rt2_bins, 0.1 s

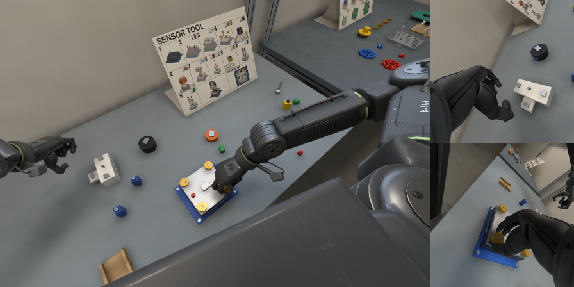R 271 -131 64, 0 1 -100, -1 100 1, 22, tips 14 22 104, 22 56 106, 6 57 106, -8 35 47, -18 35 43. L 491 257 132, 0 0 -100, -92 40 0, 20, tips 14 -17 90, 14 -62 92, 5 -36 62, -8 -34 55, -18 -32 50. Base. Head -23 57. Camera 117 -27 584, 50 -21 -84, -39 -92 0

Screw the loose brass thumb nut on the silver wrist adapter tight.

0 127 128 128 126 128 156 174 128 128 128 128 128 128 128 128 128 128 128 128 128 128 128 128 128 128 128 128 128 191 128 128 128 128 128 128 128 128 128 128 128 128 128 128 128 128 128 128 128 128
